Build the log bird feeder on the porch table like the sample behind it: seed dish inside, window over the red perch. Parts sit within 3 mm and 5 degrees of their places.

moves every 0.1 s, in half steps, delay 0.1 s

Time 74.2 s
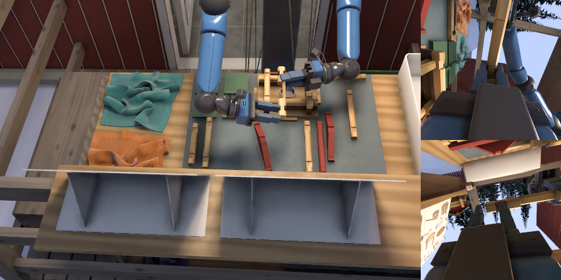C555 R526790473597524493507501600033e479733544 L530791508402496482504400501019e596760591

R475502504498498504500
R466506505493494510500
R464510509485486516500
R467516513479478526500
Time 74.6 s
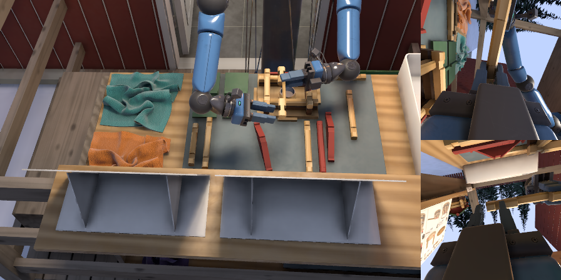C555 R520791474596529496503505600033e477733544 L530791508402496482504400501019e596760591

R471520515473474533496 L502500503497502500500
R476524515468470537500 L505502506494504495500
R479526516467468540500 L507506512487510490500
R477524513467468540500 L509510521480518483500
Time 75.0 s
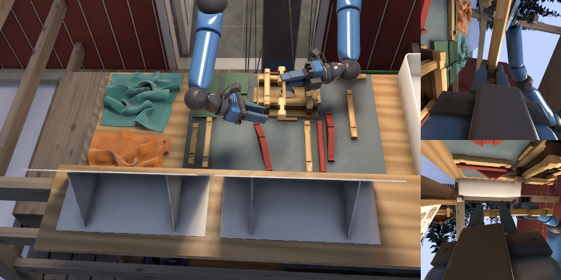C555 R514796477585553506478525595029e478737548 L530791509401498484501400504019e596760591

R476524511467468540500 L511514527473526475500
R476524511469468539500 L514518532468530471500
R476524511469468539500 L517520535464532469500
R474522509466468538500 L517518535464532469500
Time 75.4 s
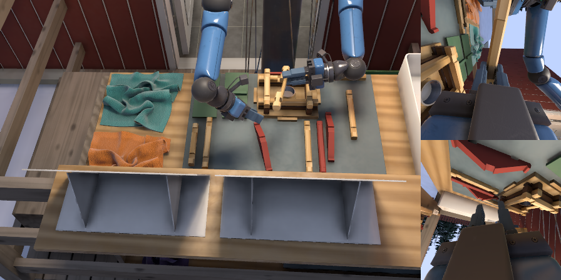C555 R508802479563577508448535578029e482742554 L533795515401516502485405527019e596760589

R474522509466468538500 L518518534464532469500
R474520509467468540500 L521520534463534468500
R473518508467468540500 L521520534463534468500
R474518505467468540500 L521520531466532468500
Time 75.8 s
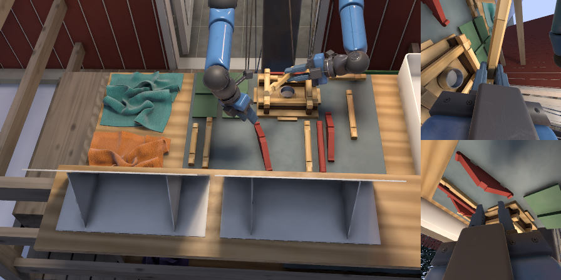C555 R502806481536593498421532552029e487749564 L538799523411542518475422558019e596760591

R474520505467468540500 L522520529466532468500
R475518504466470538500 L522520529464534469500
R478514504469472536500 L522520529464532469500
R480512503473474533500 L523518527463532468500
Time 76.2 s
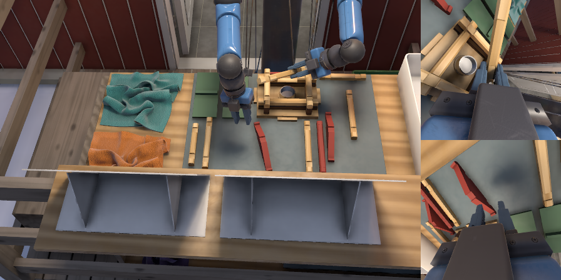C555 R496811482510597479404515524029e490755576 L543804529430568523477448582019e596760596

R484510502478478527500 L525516526463532468500
R490506503485486516500 L524516525464532469500
R494502502492492509500 L523518523465532471500
L521520521467530473500
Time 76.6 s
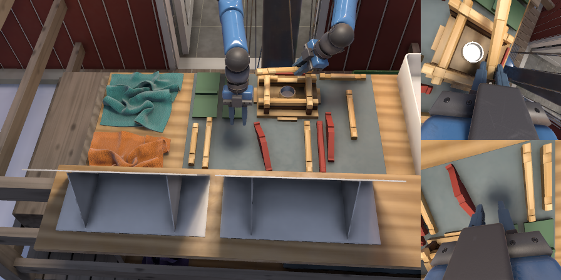C555 R493812483498594465400500508029e491757583 L548808535455588515490478597019e598760604

L520520517471526475500
L515520514478518481500
L509520508486512488500
L504516505494506495500
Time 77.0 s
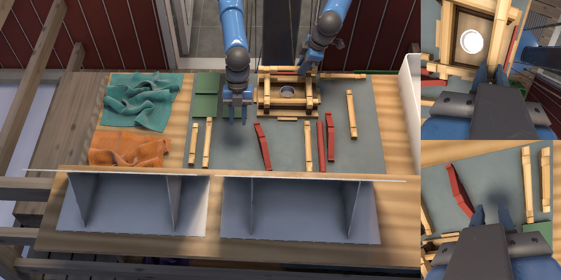C555 R493812483497593465400500508029e491757583 L552813539472596503506498600019e601760610

L501510502499502498500
hold
hold
hold
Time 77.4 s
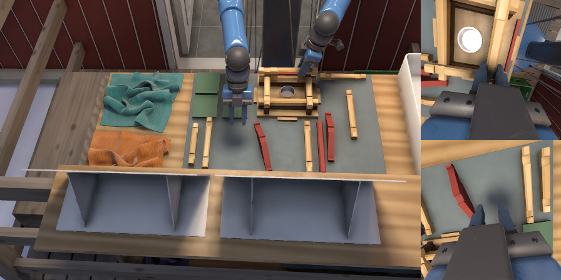C555 R493812483497594465400500508029e491757583 L552814539474596502508500600019e601759610

L500502500
L501506502
L501510502499500498500
L500514500
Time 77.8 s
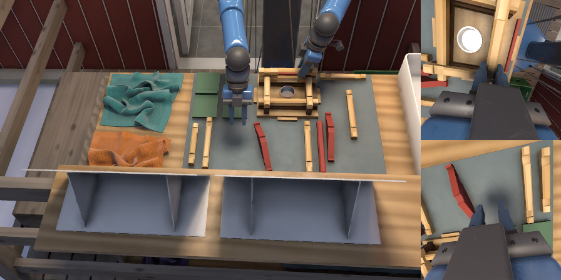C555 R493812483497594465400500508029e491757583 L552816539474597502508500600019e602759610

L500514500
L500512500
L500508500
L500504500500500500510
